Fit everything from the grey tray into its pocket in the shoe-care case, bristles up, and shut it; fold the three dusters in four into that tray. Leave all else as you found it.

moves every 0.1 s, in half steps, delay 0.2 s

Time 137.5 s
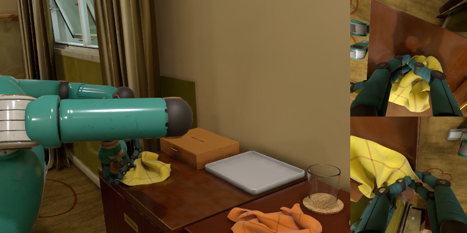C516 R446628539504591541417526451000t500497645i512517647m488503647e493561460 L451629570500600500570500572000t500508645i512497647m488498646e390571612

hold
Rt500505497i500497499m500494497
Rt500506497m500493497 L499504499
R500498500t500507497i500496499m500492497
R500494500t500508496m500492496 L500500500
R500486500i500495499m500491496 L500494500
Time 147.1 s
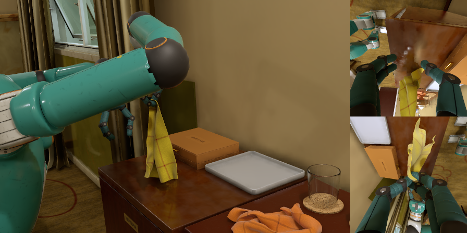C516 R479566530503591541417525451000t500500644i512509645m488502647e492528434 L444604575518594471584501554051t500534646i512467647m488467647e366561621

hold
hold
hold
hold
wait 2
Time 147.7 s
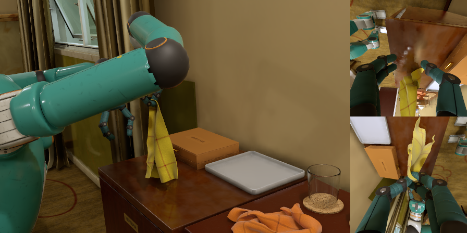C516 R479566530503591541417525451000t500500644i512509645m488502647e492528434 L444604575518594471584501554051t500534646i512467647m488467647e366561621

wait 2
R500498500501504501500
R501498499500508503500 L500500500499500499500
R501496499500516506500
R501494499500524508500 L501500499
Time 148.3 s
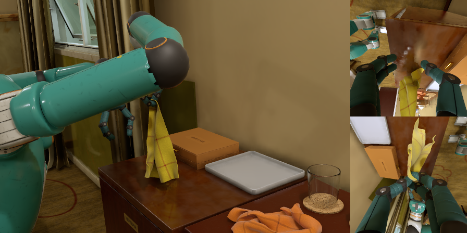C516 R479566530503591541416525451000t500500644i512509645m488502647e492528434 L444604575518594471584501554051t500534646i512467647m488467647e366561621

R503494497500528511500 L501500499499500499500
R503494497500530511500 L501500499497500497500
R501494496500530511500 L501500499497502497500
R500492497498530513500e494488503 L503498497496502496500
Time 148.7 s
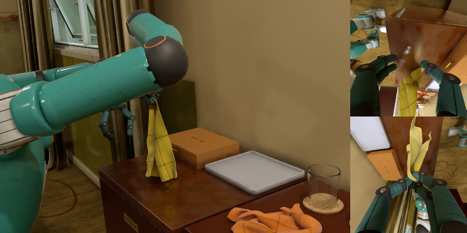C516 R480565529505591541408520466000t500500644i512509645m488502647e491527434 L445604575519594470584501554051t500534646i512467647m488467647e366562621

R503494497498530513500e494486503 L504498496494500497500
R503494497498528510500 L503498497494500497500
R503496497498528510500 L504500496494500494500
R503490497500530511500 L506496497496500493500
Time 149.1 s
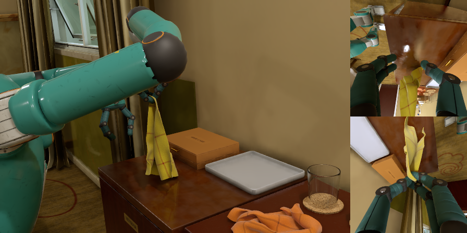C516 R480563529505592539401511487000t500500644i512509645m488502647e491525434 L445603575521592467585500553051t500534646i512467647m488467647e364562621

R503492497498530513500 L503500497494502494500
R503494497500530511500 L504500496493502496500
R503494497500530511500 L506498497494500494500
R503492497500530511500 L506498497494500494500
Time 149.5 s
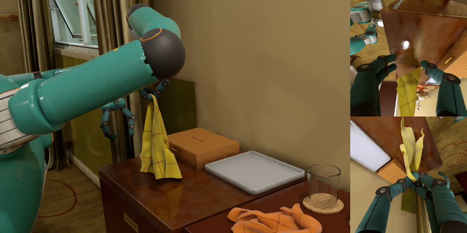C516 R481562528506593537400504506000t500500644i512509645m488502647e490523435 L446603574524590464585499553051t500534646i512467647m488467647e363563621

R501492496500530511500 L504498496494500494500
R501494499500530511500 L504500496494502494500
R503494497498530513500e494486503 L504500496493502493500
R503496497498528513500 L506498497492500494500
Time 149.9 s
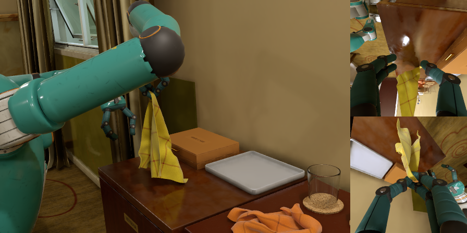C516 R481560527506593535405494531000t500500644i512509645m488502647e490522435 L447603573528587459585498553051t500534646i512467647m488467647e362564621

R503496497500530511500 L506498497494500494500
R503496497501530510500 L507496496494502494500
R501498496501530510500 L504500496494502494500
R501500496500530511500 L504500496494500494500
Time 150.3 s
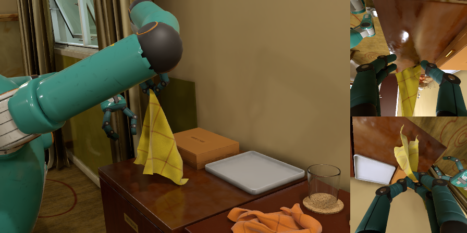C516 R482560527505594534413487548000t500500644i512509645m488502647e489520435 L448602572531584455585497552051t500534646i512467647m488467647e360566622

R503500497500530511500 L504498496493500493500
R503498497501530513500 L504498496493500493500
R503498497503530511500 L506500497494500494500
R503498497501528510500 L506500494493502496500
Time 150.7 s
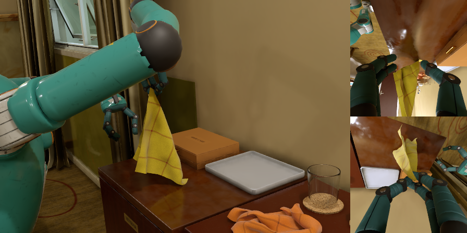C516 R482559526505594533428481567000t500500644i512509645m488502647e489520434 L450602571534581452585495552051t500534646i512467647m488467647e359567621

R503500497500528511500 L506498494493502496500
R503498497500530511500 L504498496494502494500
R503498497500530511500e494488494 L504500496494500494500
R501498496503530511500 L506500494494500494500
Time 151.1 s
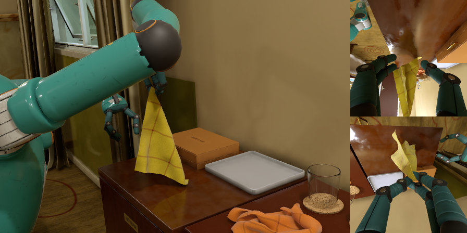C516 R483559525504594533449474582000t500500644i512509645m488502647e489520434 L451601570537576447586494551051t500534646i512467647m488467647e358569621

R503498497503530511500 L507500493494502494500
R503500497500530511500 L507500493493502496500
R503500497500530511500 L507500496493500496500
R503498497500530511500 L507500496494500494500
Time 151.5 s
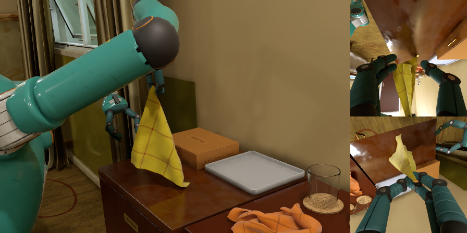C516 R483558524504594533471470591000t500500644i512509645m488502647e488518433 L452601569540572444586492551051t500534646i512467647m488467647e358571621

R501498496501530510500 L507500493496500496500
R500500497501530510500 L506502492494500497500
R501500499501530510500 L509502492494500497500
R501500499500530511500 L509502492494500497500
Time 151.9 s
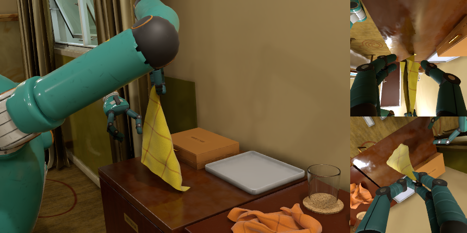C516 R484558524503595532492469595000t500500644i512509645m488502647e488518432 L454601568542569441586491551051t500534646i512467647m488467647e358573621

R503500497500530511500 L509502492494502497500
R503500497501530510500 L507502493494502497500
R503498497501530510500 L507502493496500496500
R500500497501530510500e496492496 L509502492496500496500
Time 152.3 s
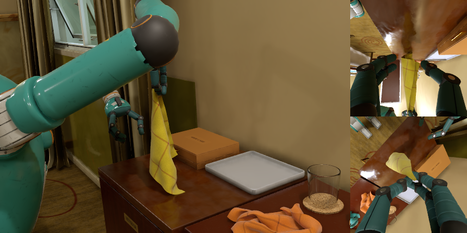C516 R484558523503595531518469593000t500500644i512509645m488502647e487517432 L456601566543565437586492551051t500534646i512467647m488467647e359575620

R501500499500530511500 L509502492494500497500
R501500499500530511500 L507502493496500499500
R503500497500530511500 L507504493496500499500
R501500496501530510500 L507502493497500497500
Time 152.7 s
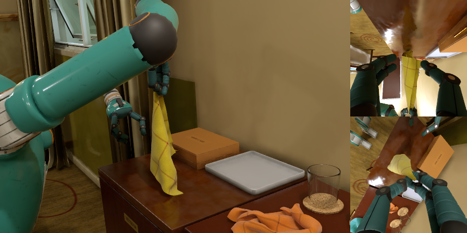C516 R484558523503595532541470586000t500500644i512509645m488502647e487516431 L457601564545561435586491551051t500534646i512467647m488467647e359578619

R501500499501530510500 L504502493497500497500
R501500499501530510500 L503500494496500499500
R501500499501530510500 L504500496
R501500499501528510500e496492496 L504500496499500499500
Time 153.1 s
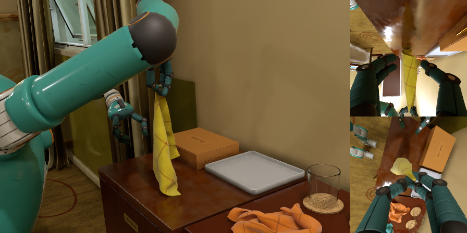C516 R485558522502595531562474574000t500500644i512509645m488502647e487516431 L459602562546559434586491551051t500534646i512467647m488467647e360579619

R501500499500528511500
R503500497500526508500 L501502499499500499500
R500500497500520506500
R500498500501512504500 L501500499
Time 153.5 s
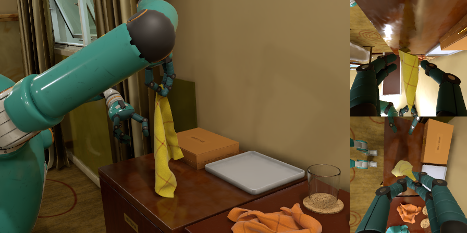C516 R485558522502595532578479559000t500500644i512509645m488502647e486515430 L460602562546558433586491551051t500534646i512467647m488467647e361580618

R500500500500506503500
hold
hold
hold
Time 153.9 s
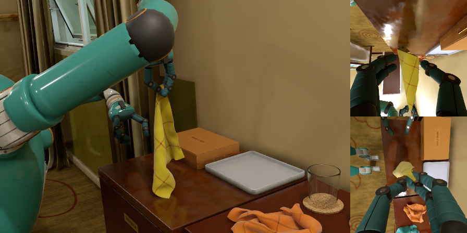C516 R485558522502595532585482550000t500500644i512509645m488502647e486514430 L460602561546557432585491551051t500534646i512467647m488467647e361581618

hold
hold
hold
hold
hold
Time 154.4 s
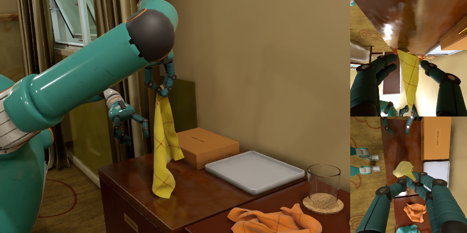C516 R485558522502595531585482550000t500500644i512509645m488502647e486514430 L460602561546557432585491551051t500534646i512467647m488467647e361581618

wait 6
R500498500500498500500
R500498500500496500500
R500498500500492497500
R501498501499488496500
R501498501500484494500
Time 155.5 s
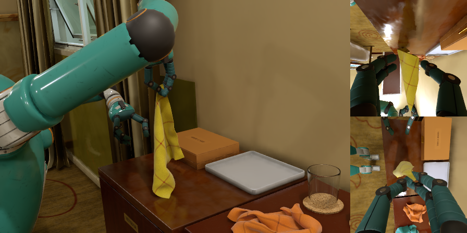C516 R485558522501595531584482552000t500500644i512509645m488502647e486515430 L460602561546557432585491551051t500534646i512467647m488467647e361581618

R501496501500480494500
R501496501500476492500
R501496501500474492500
R501496501500472492500
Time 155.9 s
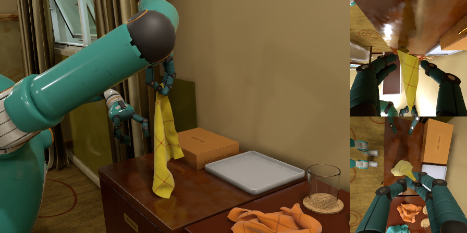C516 R486557522501595531575478562000t500500644i512509645m488502647e486515430 L460602561546557432585491551051t500534646i512467647m488467647e361581618

R503494503500472492500
R503494503499472490500e499496504
R503494503499474490500
R501494501500474492500
